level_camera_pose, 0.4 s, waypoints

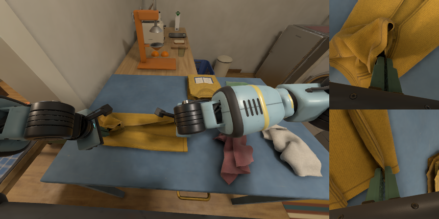R 70 394 288, 4 82 57, 5 -57 82, 5. L -229 383 223, 3 91 40, 41 36 -84, 2. Base. Head 3 48. Camera 1223, 0 74 67, 100 0 0
R517598322504582557505443582005 L443596306503591540541536416002 B500500500 E500500

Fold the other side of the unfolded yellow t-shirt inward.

R517598322504582557505443582007 L443596305503592539541535416000 B499500500
